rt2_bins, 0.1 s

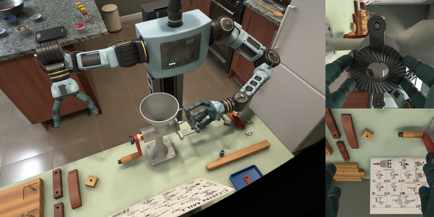R 300 -490 292, 50 0 -87, 0 100 0, 112, tips 19 -66 131, 19 66 131, -19 66 131, -19 -66 131. L 389 -74 172, -2 -100 1, -2 1 100, 65, tips 19 38 131, 19 -44 131, -19 -43 131, -19 38 131. Base. Camera 835 -348 832, -62 21 -76, 37 93 -5

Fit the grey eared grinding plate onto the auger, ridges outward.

0 128 128 128 128 128 128 0 128 128 128 128 128 128 128 128 128 128 128 128 128 120 128 128 128 128 140 128 128 128 128 128 128 128 128 128 128 128 128 128 128 128
